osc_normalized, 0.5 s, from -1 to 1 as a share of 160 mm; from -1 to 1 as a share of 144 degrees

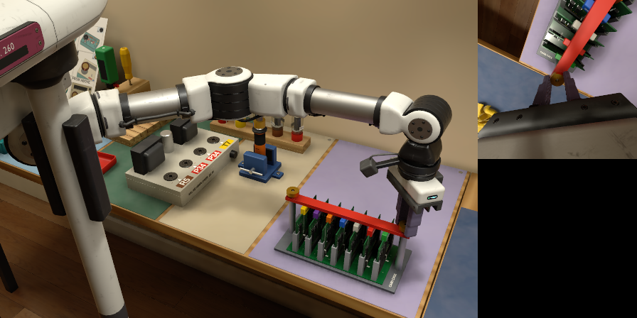R 361 -658 125, 0 0 -100, 88 47 0, 25. Base. Camera -398 -576 751, 80 25 -55, 27 -96 -4

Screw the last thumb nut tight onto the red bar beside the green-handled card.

[0.000, 0.005, -0.001, 0.000, 0.000, -0.186, 0.28, 0.000, 0.000, 0.000]
